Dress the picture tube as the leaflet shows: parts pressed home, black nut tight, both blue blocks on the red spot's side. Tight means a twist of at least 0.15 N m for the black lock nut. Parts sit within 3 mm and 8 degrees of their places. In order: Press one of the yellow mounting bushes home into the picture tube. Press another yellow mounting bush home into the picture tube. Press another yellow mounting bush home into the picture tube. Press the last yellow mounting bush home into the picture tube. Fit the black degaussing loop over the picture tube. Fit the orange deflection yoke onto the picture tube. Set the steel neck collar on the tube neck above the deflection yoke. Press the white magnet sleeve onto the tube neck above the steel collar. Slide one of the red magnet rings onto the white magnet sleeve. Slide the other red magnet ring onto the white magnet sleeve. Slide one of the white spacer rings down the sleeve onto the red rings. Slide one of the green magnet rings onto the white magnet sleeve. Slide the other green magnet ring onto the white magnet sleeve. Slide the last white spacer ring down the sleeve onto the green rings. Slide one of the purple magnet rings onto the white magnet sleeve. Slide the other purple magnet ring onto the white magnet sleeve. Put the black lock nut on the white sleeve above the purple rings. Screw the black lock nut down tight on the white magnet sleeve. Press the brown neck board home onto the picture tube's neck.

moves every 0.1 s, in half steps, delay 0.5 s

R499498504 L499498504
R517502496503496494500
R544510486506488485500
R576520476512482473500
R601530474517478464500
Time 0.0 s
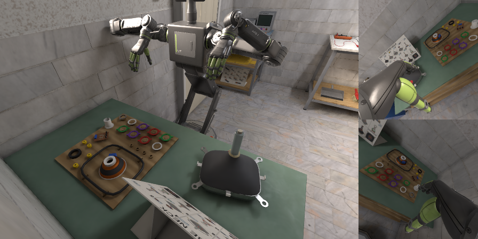C538 R442585483501600500442501419096t515488623i521606624m504606625r487607622l472604602e396547550 L535577436500600501557500582096t515512623i521394624m504394625r487393622l472396602e613569465

R612536479520476458500
R615538486523474455500
R616542496525476451500
R615542504525478451500
R611544512525480451500
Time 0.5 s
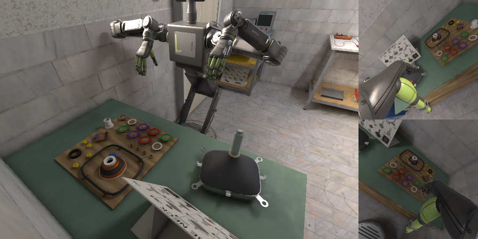C538 R458590478519598510454518413096t515488623i521606624m504606625r487607622l472604602e400552541 L535578436500600501557499582096t515512623i521394624m504394625r487393622l472396602e613569465

R612544520525482449500
R611544528527484449500
R610542534529484452500
R613542542529486452500
R612538550529490452500
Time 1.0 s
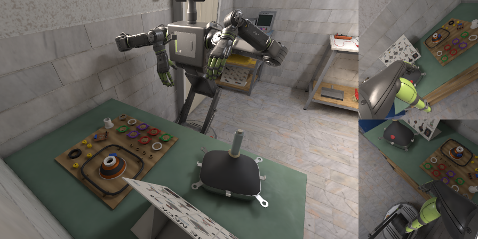C538 R491601478553575539489551415096t515488623i521606624m504606625r487607622l472604602e410570527 L535578436500600501557499582096t515512623i521394624m504394625r487393622l472396602e613569465

R609534560529490454500
R608528566528490458500
R607518570528492460500e557560508
R605512575528494461500e552542505
R598506578527494465500e560552517 L498496502
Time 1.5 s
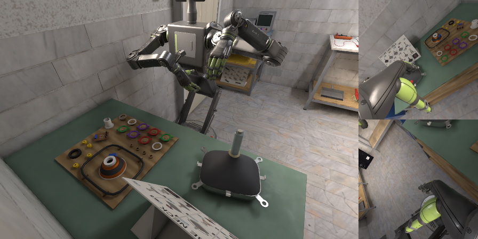C538 R526612489572526564533568435096t515488623i521606624m504606625r487607622l472604602e425596524 L535578436500600501557499582096t515512623i521394624m504394625r487393622l472396602e613569465

R595496582525494467500e573564528
R581488572520496473500e567556530
R559486557515496480500e551538523
R533490535508498489500
R512496516
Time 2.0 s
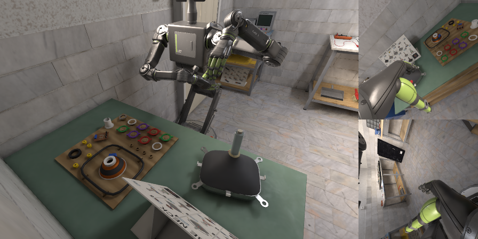C538 R553614506569485570560566455096t515488623i521606624m504606625r487607622l472604602e442615527 L535578436500600501557499582096t515512623i521394624m504394625r487393622l472396602e613569464

hold
hold
R498498502500500500500
hold
hold
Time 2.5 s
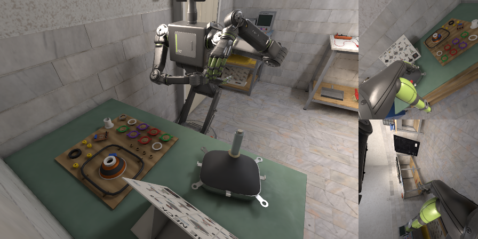C538 R567612519563466569572559464096t515488623i521606624m504606625r487607622l472604602e453624532 L535578436500600501557499582096t515512623i521394624m504394625r487393622l472396602e612570464

R497498504
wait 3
Lm500502500
Li498500500m500519499r500511501l500502501
Li496500500m500544485r500542494l502524507
Li495500500m501555462r502563467l506554496
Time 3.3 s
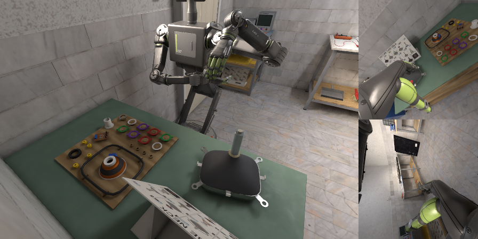C538 R567612519563466569572559464096t515488623i521606624m504606625r487607622l472604602e453624533 L535578436500600501557499582096t515512623i521394624m504394625r487393622l472396602e613570464

Lm502540457r503550448l507560468
Li498500500m502517470l505537455
Ll501511465
Lm500501494l500500486
Lm500500495r500499495l500499494
B501501496
Lr500500498 B504503487
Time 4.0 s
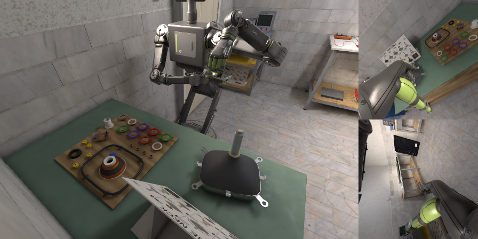C538 R567612519563466569572559464096t515488623i521606624m504606625r487607622l472604602e453624533 L535578436500600501557499582071t515512623i516396624m506456582r490460575l479462576e613570464

Lr500500499 B508505475
B513507462
R496498497 B516510451
B519512442
B522513435
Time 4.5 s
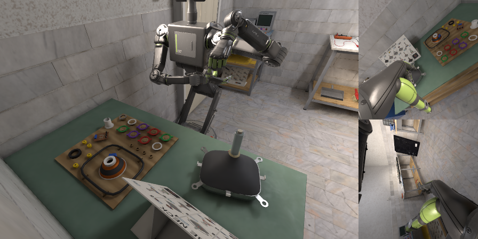C538 R566611518565466568571559462096t515488623i521606624m504606625r487607622l472604602e452624533 L533577435499600501559500581072t515512623i515394624m506457574r490460567l479461560e611570462

B524513429
B525514425
B525514424
B524514426
B523513430
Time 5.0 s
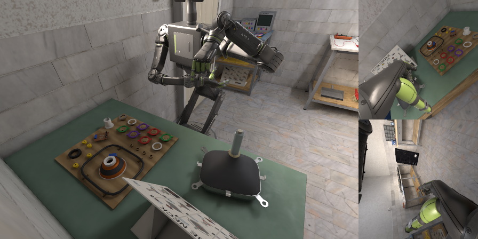C538 R556611498577466555563560450096t515488623i521606624m504606625r487607622l472604602e447624535 L508577423500600501573500568072t515512623i515394624m506457574r490460566l479461560e589570435

B521512436
B519511443
B516509452
B512507463
B507505476
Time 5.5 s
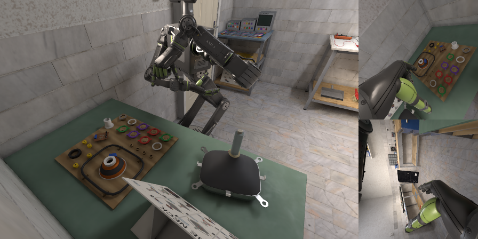C538 R534611474589466531546559434096t515488623i521606624m504606625r487607622l472604602e440624541 L467578416500600501589499545072t515512623i515394624m506457574r490460566l479461560e548570404

B503503489
hold
hold
hold
hold
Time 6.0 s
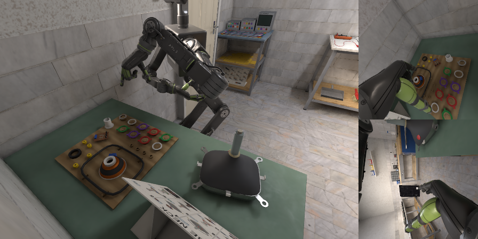C538 R518612464593466516534559427096t515488623i521606624m504606625r487607622l472604602e437624545 L442578417501600501596499529072t515512623i515394624m506457574r490460566l479461560e521570392

hold
hold
hold
hold
R502504502e500506498 L499504504e504504501
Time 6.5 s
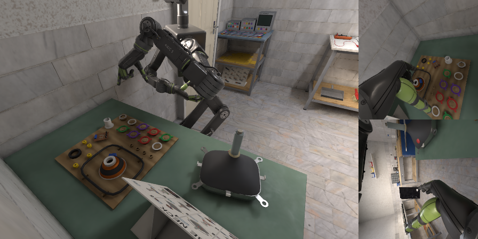C538 R519611464593466516534559427096t515488623i521606624m504606625r487607622l472604602e437624545 L443577418500600501596500529072t515512623i515394624m506457574r490460566l479461560e521570392

R500518502e500520498 L499518504e504518501
R500532502e500532498 L500530502e504532501
R500534502e500536498 L500530502e502534500
R502524502e500526498 L500522502e502524500
Re500510498
hold
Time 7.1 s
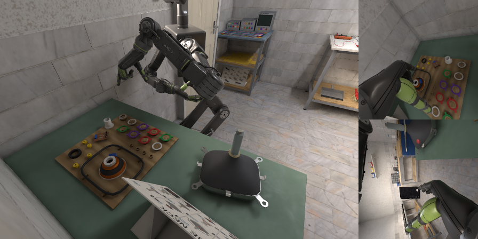C538 R519614464593466515534559427096t515488623i521606624m504606625r487607622l472604602e437626545 L442580418500600501596499529072t515512623i515394624m506457574r490460566l479461560e521571392

hold
hold
L499498504
R500498502
L495498503502500500500
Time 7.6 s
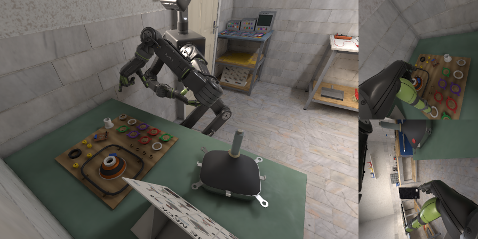C538 R519619463593466515534559427096t515488623i521606624m504606625r487607622l472604602e437632545 L442585417500600501596500529072t515512623i515394624m506457574r490460566l479461560e521577392

L490500503504498501500
L484504500506496499500e492502499
L476506499510494499500e490504499
L468510498514492500500e486510498
L460516498516490500500e478512499
L454518498518490499500e474512498
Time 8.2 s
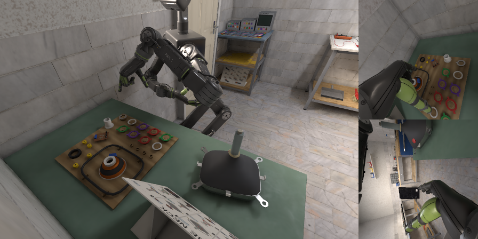C538 R519619464593466515534559427096t515488623i521606624m504606625r487607622l472604602e437631545 L441586418500600503595499530072t515512623i515394624m506457574r490460566l479461560e520578392

L448522499518488499500e470506500
L441526500519486497500e462506501
L437530503517486496500e455506502
L433534503515484494500e451506503
L431536504513484494500e449500505
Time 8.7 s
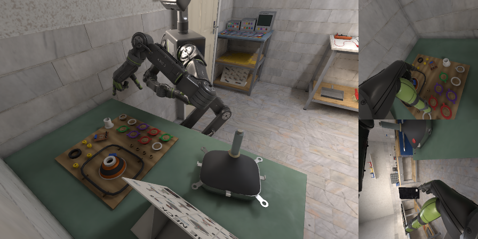C538 R519619463593466515534559427096t515488623i521606624m504606625r487607622l472604602e437632545 L432590417501599517593493536072t515512623i515394624m506457574r490460566l479461560e513581392

L429538504509484493500e449490505
L431540502505482491500e442482508
L433536501499480490500e444484510
L436534497495480493500e446480513
L439532491491480495500e450472513
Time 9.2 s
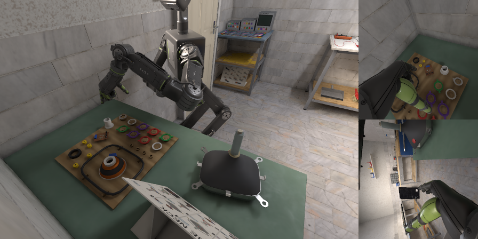C538 R519619463593466515534559427096t515488623i521606624m504606625r487607622l472604602e437631545 L412600418503594533585480548072t515512623i515394624m506457574r490460566l479461560e500582393

L443526486489480494500e449466515
L450518481484482496500e453466516
Re500500498 L455512473482482497500e459464518
L462504468480482499500e465464517
L467496463478482501500e469460518
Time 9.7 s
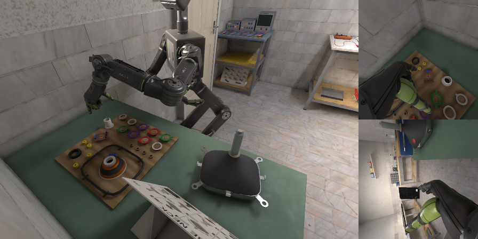C538 R518619463593466515534559427096t515488623i521606624m504606625r487607622l472604602e437631545 L394611416505595531573475563072t515512623i515394624m506457574r490460566l479461560e484576396

L471490464480484501500e471466518
L477486464482486501500e475472517
L482484467483488504500e482474514
L488482472485490504500e488476510
L491484481488492502500e493482509
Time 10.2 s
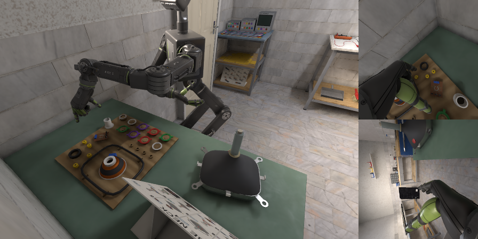C538 R519619463593466515534559427096t515488623i521606624m504606625r487607622l472604602e437631544 L383613407504599516562485577072t515512623i515394624m506457574r490460566l479461560e473566401

L496488487492494501500e493488507
L499494496496498501500
hold
L502496502
hold
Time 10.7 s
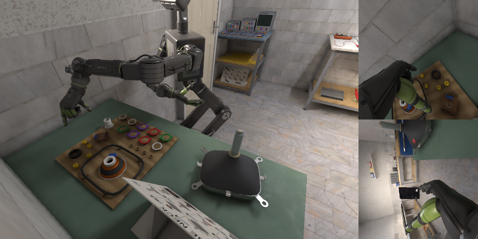C538 R519619463593466515534559427096t515488623i521606624m504606625r487607622l472604602e437631544 L378610398500600501553499585072t515512623i515394624m506457574r490460566l479461560e468559405

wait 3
L503494505
L503494506
hold
hold
L500510500500512500500t500498501i500502501
L501526496500526500500t500488501i500511501
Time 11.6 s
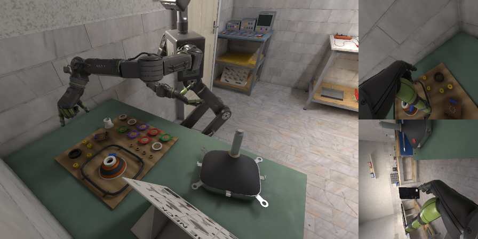C538 R519619463593466515534559427096t515488623i521606624m504606625r487607622l472604602e437632544 L378609397500600500553500585072t515512623i515394624m506457574r490460566l479461560e468558405

L501544494500536500500t500488501i500512501
L499558496500544500500t500487501i500513500
L496566501500550500500i500512500
L493568505500550502500t500495498i500513500e518532488
L491568507500550502500t500491499i500506500e511532493
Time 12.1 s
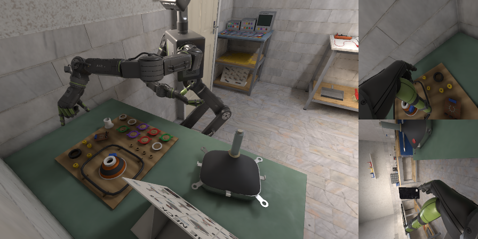C538 R518619464593466515534559427096t515488623i521606624m504606625r487607622l472604602e437632544 L378611397500600500558500582070t515511623i515396624m506457574r490460566l479461560e469560404

L490566511500550500500t500494500i500501500e500536498
L490564513500550500500t500488500i500514499m500500499r500500499l500500499e494536503
L490556515500546502500t500496500i500502500m500499500r499500500l501500500
L492544515500536502500t501488499i501512499m500500499r500500499l500500499
L494528513500526502500t500501500i500494500m500500501r500500501l500500501
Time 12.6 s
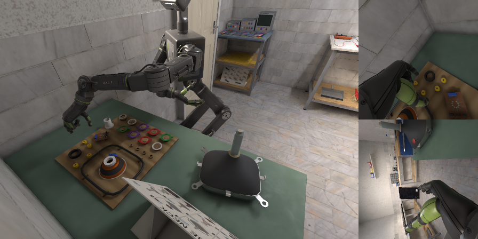C538 R519619463593466515534559427096t515488623i521606624m504606625r487607622l472604602e437631544 L376630397500600500589500545040t515493624i515419625m506457574r490460566l479461560e474569400

L497512508
L499502504500504500500
hold
Lr500500499l501500499
L504498501t500494500i500504500
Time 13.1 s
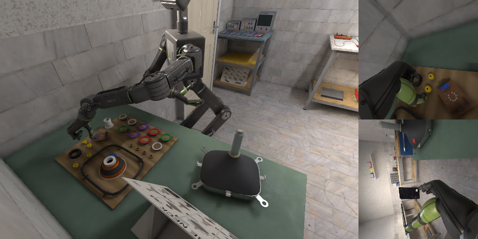C538 R518619463593466515534559427096t515488623i521606624m504606625r487607622l472604602e437631545 L374644399500600500599500511024t516481624i516428625m506456574r490460566l479461559e471577402

L506504499
L511512495i500504500
L511518495t500496500i500504500
L509520495t500496500i500504500
L506520497i500504500
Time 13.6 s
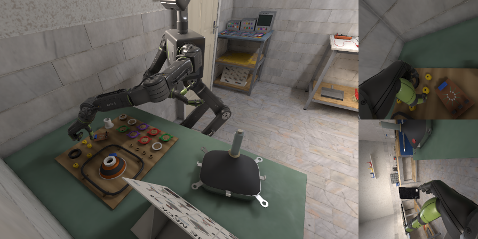C538 R519619463593466515534559427096t515488623i521606624m504606625r487607622l472604602e437631545 L374646400500600500600500507030t515484624i515421625m506456575r490460566l479461559e471578402

L504520501t500496500i500504500
L502520502t500496500
L502518502t500496500i500504500
L502510502t499496500
Lt499496500i499503500
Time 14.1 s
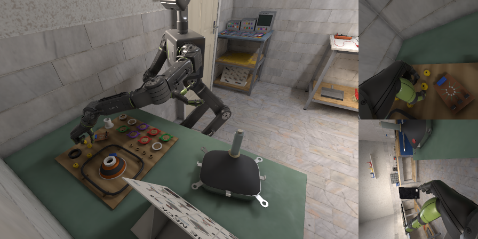C538 R519619463593466515534559427096t515488623i521606624m504606625r487607622l472604602e437631545 L376652398500600500600500507019t515477624i515428625m506456575r490460566l479461559e472581402

Lt500496500i500503500
Lt500496500i500504500
Lt500496500i500504500
Lt500495500i500504500
L502492502t500496499i500503499m500500499
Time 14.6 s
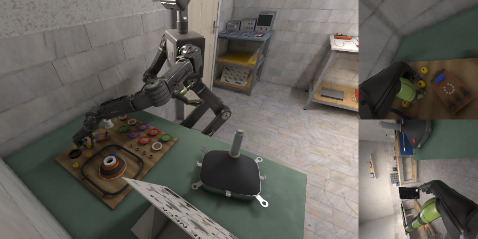C538 R519619463593466515534559427096t515488623i521606624m504606625r487607622l472604602e437631545 L376656398500600500600500507011t515471624i515433625m506456575r490460566l479461559e472583402

L506468501500502500500t501492497i501507498m500500497r500500498l500500498
L517442496500506500500t501491496i501510497r500500497e520470485
L554432491498514500500t501491497m500500497r500500497l501500497
L592436489498524500500t501489497i502512497m500500497r500500497
L613440490500528500500t501488497m500500497r500500497l501499498
L618450492502526500500t501487496i502513496m500500497r500500497l500500498
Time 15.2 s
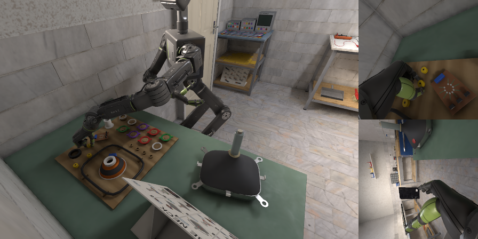C538 R518619463593466515534559427096t515488623i521606624m504606625r487607622l472604602e437631545 L376653398500600500600500507006t515467624i515436625m506456573r490460565l479461559e473582402

L620456495502524500500t501486496i502514496m500500497r500500497l500500498
L622460495500524500500m500500497l500500498
L624466495500524498500m500500497r500499498l500499498
L624470495500522498500
L626474496500518498500m500500497r500499498l500499498
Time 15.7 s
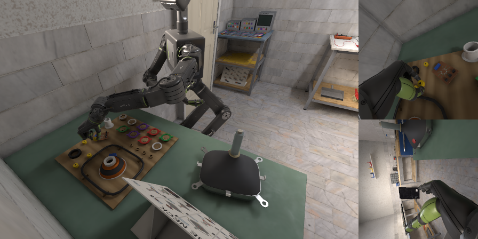C538 R519619463593466515534560427096t515488623i521606624m504606625r487607622l472604602e437631544 L396638394500600499599500489005t515467624i516436625m506456569r490460561l479460555e497575393

L626476494502516498500
Re503500494 L626480494502516498500e604500535
L626482492500514500500m500499499r499498499l500499499
L624484491500512500500
L626486492502512498500
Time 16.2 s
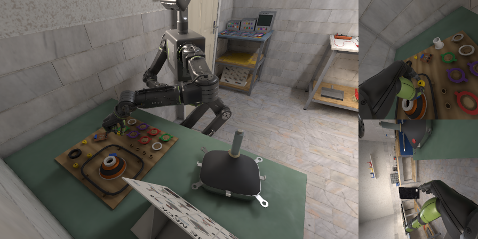C538 R519619463593466515534559427096t515488623i521606624m504606625r487607622l472604602e437631545 L433628392500600499595500468005t515466624i515436625m507456564r490459558l479460552e528572393

L625490489502510498500
L625492487500508498500e572512561
L625492487500508498500
L625494487
L624498483500504498500
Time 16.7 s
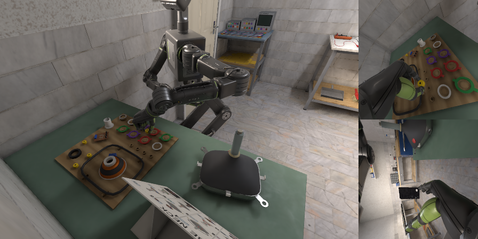C538 R519619464593466515534559427096t515488623i521606624m504606625r487607622l472604602e437632545 L467624389499600500590501456006t515466624i515436625m507455562r490458556l478458551e556572405

L624500483
L624500481
L624502481500498498500
L622506479500496500500
L622508477500494498500
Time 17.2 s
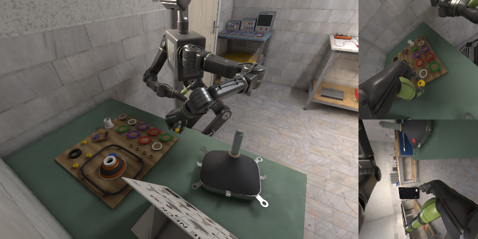C538 R519619464593466515534559427096t515488623i521606624m504606625r487607622l472604602e437631545 L498622385499600500587501452006t515466624i515436625m507455562r490458556l478458550e573574422

L621510475500492498500
L619514472500492498500
L619520470500488498500
L615524470500486498500
L607532469498484498500
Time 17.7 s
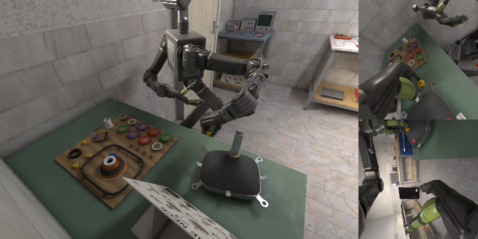C538 R519619464593466515534559427096t515488623i521606624m504606625r487607622l472604602e437631545 L533623380499600500588501453006t515466624i515436625m507455562r490458556l478458550e581575434

L597542469498482498500
L566546477500486498500
L534546487501490496500
L513528494
L502508498
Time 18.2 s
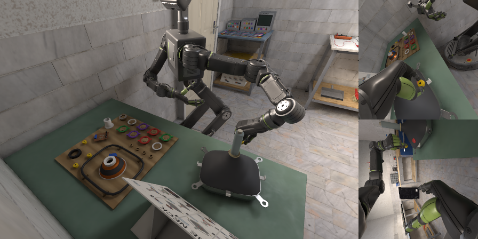C538 R519619464593466515534560427096t515488623i521606624m504606625r487607622l472604602e437631545 L569630371499600500593501464006t515466624i515436625m507455562r490458556l478458550e579577431

hold
hold
hold
hold
hold
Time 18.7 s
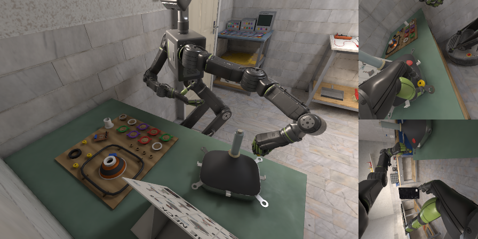C538 R519619463593466515534560427096t515488623i521606624m504606625r487607622l472604602e437631545 L579639368499600501596501471006t515466624i515436625m507455562r490458556l478458550e574581424

L492496501
hold
hold
hold
L511504506
L525514510
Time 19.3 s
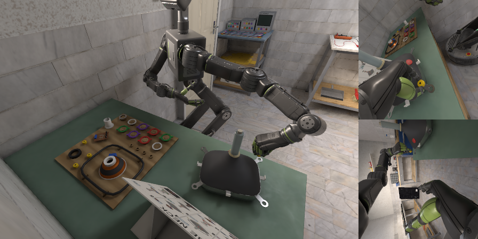C538 R519619464593466515534559427096t515488623i521606624m504606625r487607622l472604602e437631545 L578639367500600500596500471006t515466624i515436625m507455562r490458556l478458550e574581424

L519526509
L505532505
L498528502
L496520501
hold
Lt500488496i502515495r500499500
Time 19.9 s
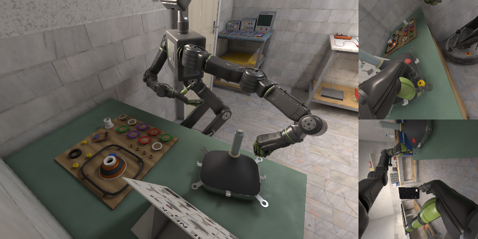C538 R519619464593466515534559427096t515488623i521606624m504606625r487607622l472604602e437631545 L582642368500600500596500472006t515466624i515436625m507455562r490458556l478458550e573583423

hold
hold
Lt500494498i501507498
L498496502t500499500i500499500r500501500
L502484500t500502500i500498500
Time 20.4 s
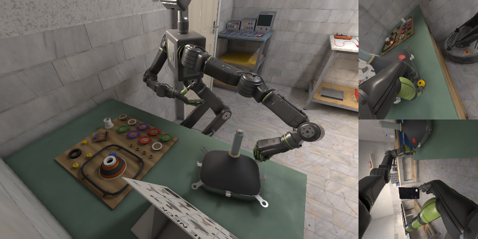C538 R519619464593466515534559427096t515488623i521606624m504606625r487607622l472604602e437631545 L583648368500600500596500471005t515466624i515436625m507455562r490457556l478458550e571586421

L506474499t500504500i500496500
L514480498t500507500i500496500m500501503r500501502l500501501
L514490500t500506500i500497500m500502507l500501503
L504494501498500500500i500500499m500501509r500501506l501502506e457502458
Li500501500r500501504l501501504
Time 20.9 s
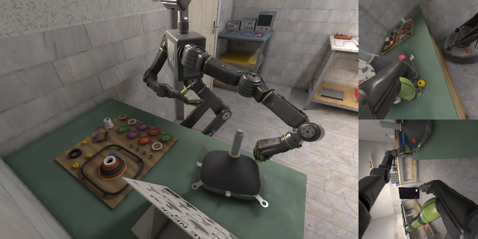C538 R519619464593466515534559427096t515488623i521606624m504606625r487607622l472604602e437631545 L583647368500600500596500471008t515467624i515434626m507455562r490458556l478458550e570585420

Lm500499504
L495496507r500500502l500500502
Lm499500502r500500502
Lr500500502
Lr500500502l500500502
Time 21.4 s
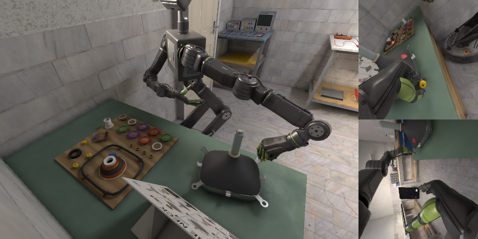C538 R519619463593466515534560427096t515488623i521606624m504606625r487607622l472604602e437632545 L586645367499600500596500471015t515474624i515431625m507457571r490459561l479460556e562584411

Lm500500501r500500502
Lr500500502
hold
hold
hold
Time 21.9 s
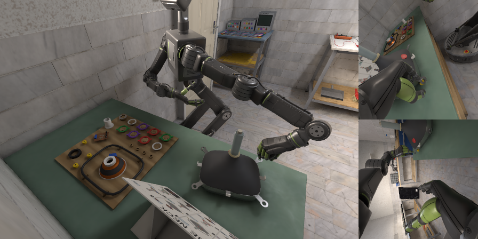C538 R519619464593466515534559427096t515488623i521606624m504606625r487607622l472604602e437632545 L586644367500600500596500471015t515474624i515431626m506457574r490459564l478460557e562584412

hold
hold
hold
hold
L495498505e489502490
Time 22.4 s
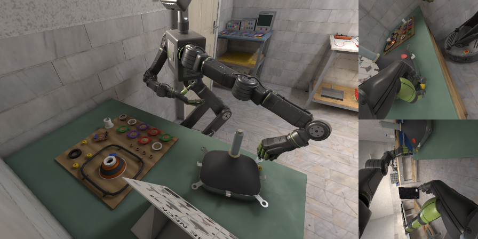C538 R519619464593466515534559427096t515488623i521606624m504606625r487607622l472604602e437632545 L586644367500600500596500471015t515474624i515431626m506457574r490459566l478460559e562584412

L495500507e486506488
Le489506490
hold
hold
hold
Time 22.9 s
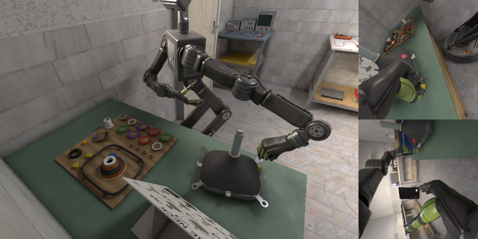C538 R519619464593466515534559427096t515488623i521606624m504606625r487607622l472604602e437632545 L586645367500600500596500472015t515474624i515431626m506457574r490459566l478460559e561584411

hold
hold
hold
hold
hold
L497494506e509496507
